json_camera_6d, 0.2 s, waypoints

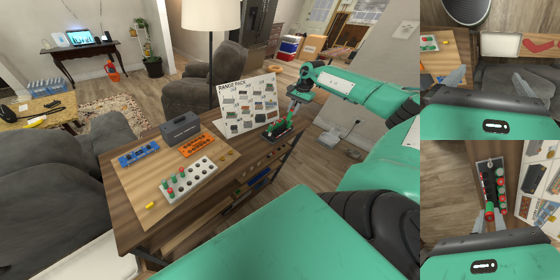R 435 -152 764, -1 71 70, -59 -57 57, 20. L -473 115 212, 0 71 71, -89 33 -33, 110. Base. Head -28 45. Camera 599, 0 -71 -71
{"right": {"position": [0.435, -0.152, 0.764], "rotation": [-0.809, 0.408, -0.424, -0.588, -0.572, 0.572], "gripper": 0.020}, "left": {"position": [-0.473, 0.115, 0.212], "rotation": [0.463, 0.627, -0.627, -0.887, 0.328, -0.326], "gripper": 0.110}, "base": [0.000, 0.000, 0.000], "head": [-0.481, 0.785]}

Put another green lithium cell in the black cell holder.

{"right": {"position": [0.454, -0.137, 0.797], "rotation": [-0.808, 0.414, -0.419, -0.589, -0.573, 0.570], "gripper": 0.010}, "left": {"position": [-0.472, 0.115, 0.213], "rotation": [0.463, 0.627, -0.627, -0.887, 0.328, -0.326], "gripper": 0.110}, "base": [0.000, 0.000, 0.000], "head": [-0.479, 0.785]}
